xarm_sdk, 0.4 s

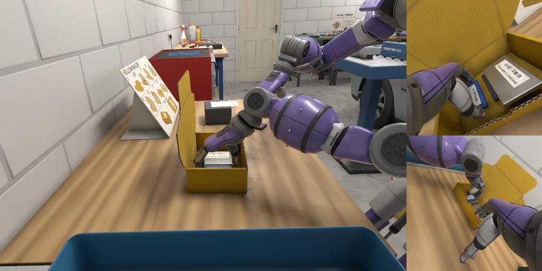R 420 -121 926, 0 0 -100, 82 57 0, 96, tips 15 -12 123, 21 106 124, 4 106 125, -12 107 122. L 583 39 829, 2 0 -100, -100 1 -2, 69, tips 15 -4 124, 21 -88 125, 4 -88 125, -13 -88 122. Base. Camera 570 683 1210, 7 -92 -39, -100 -6 -4
right.set_servo_cartesian([419.6, -120.7, 925.9, -179.9, 0.1, 124.9])
right.set_gripper_position(850)
right.move_thumb(14.8, -12.3, 122.9)
right.move_index(21.0, 105.7, 123.9)
right.move_middle(3.9, 106.1, 125.3)
right.move_ring(-12.4, 106.8, 121.8)
left.set_servo_cartesian([583.0, 38.6, 828.9, -178.9, -0.2, -90.5])
left.set_gripper_position(613)
left.move_thumb(14.9, -3.9, 124.2)
left.move_index(21.0, -87.8, 125.2)
left.move_middle(4.3, -88.3, 125.0)
left.move_ring(-12.7, -88.4, 121.7)
base.move(0.0, 0.0, 0.0)

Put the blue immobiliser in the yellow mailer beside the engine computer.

right.set_servo_cartesian([419.6, -120.5, 925.7, -179.9, 0.1, 124.9])
right.move_thumb(14.8, -11.9, 123.0)
right.move_index(21.0, 105.7, 123.8)
right.move_middle(4.0, 106.8, 125.7)
left.set_servo_cartesian([583.1, 38.4, 815.3, -178.8, -0.2, -90.5])
left.set_gripper_position(483)
left.move_thumb(15.9, -36.8, 120.2)
left.move_index(20.9, -70.3, 124.2)
left.move_middle(4.9, -79.7, 124.0)
left.move_ring(-12.5, -84.0, 121.7)
